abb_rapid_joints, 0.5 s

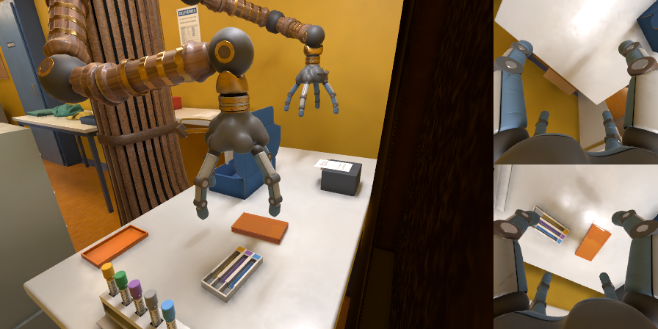R joints 52 37 -67 85 34 -100 -60, 691 -341 145, 0 0 -100, 22 98 0, 175, tips 0 -98 179, 97 0 179, 0 97 179, -97 0 179. L joints 61 76 -108 104 -108 76 -42, 627 332 225, 0 0 -100, 0 -100 0, 195, tips 0 110 179, 110 0 179, 0 -110 179, -110 0 179. Torso joints 564. Base. Camera 968 -741 401, -50 79 -36, 85 52 -4
T_ROB_R: MoveAbsJ [51.8,37.1,-67.2,85.4,34.3,-99.7,-60.4], vmax, fine, tool0;
T_ROB_R: g_MoveTo 175.3;
T_ROB_R: Set_thumb [0.0,-97.5,179.2];
T_ROB_R: Set_index [97.4,0.0,179.3];
T_ROB_R: Set_middle [0.0,97.4,179.3];
T_ROB_R: Set_ring [-97.4,0.0,179.3];
T_ROB_L: MoveAbsJ [60.8,76.3,-108.5,103.9,-108.3,75.8,-42.4], vmax, fine, tool0;
T_ROB_L: g_MoveTo 195.4;
T_ROB_L: Set_thumb [0.0,109.8,178.8];
T_ROB_L: Set_index [109.9,0.0,178.8];
T_ROB_L: Set_middle [0.0,-109.9,178.8];
T_ROB_L: Set_ring [-109.9,0.0,178.8];
Set_torso [564.2];
Set_base [0.0,0.0,0.0];

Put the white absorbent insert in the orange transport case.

T_ROB_R: MoveAbsJ [48.7,35.2,-58.7,80.0,29.9,-98.8,-37.1], vmax, fine, tool0;
T_ROB_R: g_MoveTo 151.1;
T_ROB_R: Set_thumb [0.0,-89.3,180.3];
T_ROB_R: Set_index [78.5,0.0,180.3];
T_ROB_R: Set_middle [0.0,78.5,180.3];
T_ROB_R: Set_ring [-78.5,0.0,180.3];
Set_base [-0.1,-0.1,0.0];
